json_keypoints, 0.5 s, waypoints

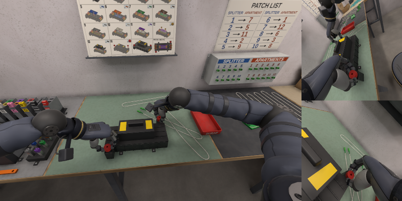R 508 -218 72, 0 0 -100, 100 2 0, 20, tips 16 30 124, 24 64 125, 6 65 125, -10 40 62, -21 39 56. L 437 42 72, 0 1 -100, -22 98 1, 20, tips 14 -31 123, 23 -65 125, 6 -66 124, -9 -40 62, -21 -39 56. Base. Head -20 39. Camera 131 -29 518, 73 -27 -62, -35 -94 0
{"right": {"points": [508.1, -217.4, 192.4, 487.9, -218.4, 72.5, 527.6, -217.5, 72.3], "thumb": [16.1, 29.8, 123.8], "index": [23.8, 64.4, 124.9], "middle": [6.1, 64.6, 124.9], "ring": [-9.5, 40.1, 61.6], "little": [-20.6, 38.8, 55.7]}, "left": {"points": [436.5, 40.8, 192.0, 432.2, 61.1, 72.1, 441.0, 22.3, 71.9], "thumb": [13.9, -30.7, 123.1], "index": [23.2, -65.2, 124.5], "middle": [6.1, -65.8, 124.4], "ring": [-9.5, -39.8, 62.2], "little": [-20.6, -39.0, 55.9]}, "base": [0.0, 0.0, 0.000], "head": [-0.357, 0.675]}

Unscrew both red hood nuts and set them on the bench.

{"right": {"points": [508.0, -219.0, 192.4, 500.0, -228.5, 72.4, 516.3, -209.9, 72.4], "thumb": [15.4, 46.5, 119.0], "index": [22.7, 56.4, 122.9], "middle": [6.1, 58.4, 122.3], "ring": [-9.9, 40.5, 57.4], "little": [-20.5, 39.3, 52.9]}, "left": {"points": [436.5, 39.6, 193.0, 425.5, 46.2, 73.1, 447.2, 33.5, 73.0], "thumb": [16.8, -45.4, 118.3], "index": [22.2, -58.5, 122.7], "middle": [5.4, -56.9, 121.5], "ring": [-9.4, -39.8, 58.0], "little": [-20.9, -40.1, 52.5]}, "base": [-0.1, 0.0, 0.000]}
